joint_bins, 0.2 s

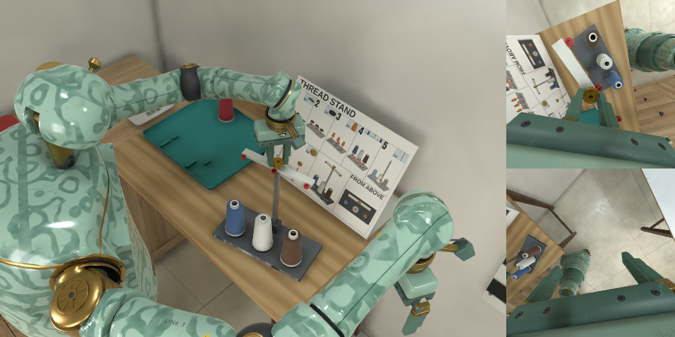R joints 116 45 -92 67 -133 139 151, 530 -355 426, 0 0 -100, 0 -100 0, 110. L joints 82 24 -63 90 137 -146 -156, 494 125 294, 0 0 -100, -100 8 0, 26. Torso joints 409. Base. Camera 167 -726 1236, 20 65 -73, 96 -29 0

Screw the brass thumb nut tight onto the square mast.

128 128 128 128 128 128 128 255 128 128 128 129 128 128 129 47 128 128 128 128
